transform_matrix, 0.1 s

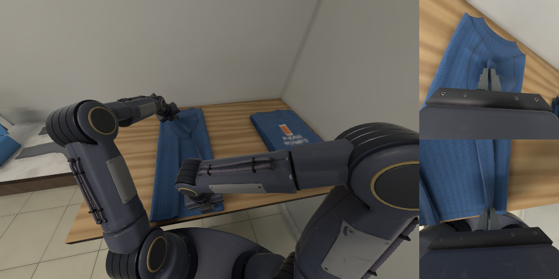R 225 44 33, 7 -18 -98, 35 -92 19, 5. L 663 325 64, 64 -2 -76, 48 -77 42, 4. Base. Head 10 46. Camera 52 15 555, 68 12 -72, 17 -99 0
right matrix: 0.936 0.346 0.068 0.225 0.352 -0.918 -0.182 0.044 -0.001 0.194 -0.981 0.033; gripper: 0.005
left matrix: 0.592 0.484 0.644 0.663 0.642 -0.766 -0.016 0.325 0.486 0.423 -0.765 0.064; gripper: 0.004
base: 0.000 0.000 0.000
head: 0.173 0.801

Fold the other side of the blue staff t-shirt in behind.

right matrix: 0.936 0.345 0.069 0.225 0.352 -0.917 -0.189 0.046 -0.002 0.201 -0.980 0.029; gripper: 0.000
left matrix: 0.572 0.501 0.649 0.661 0.666 -0.746 -0.012 0.331 0.479 0.439 -0.760 0.050; gripper: 0.006
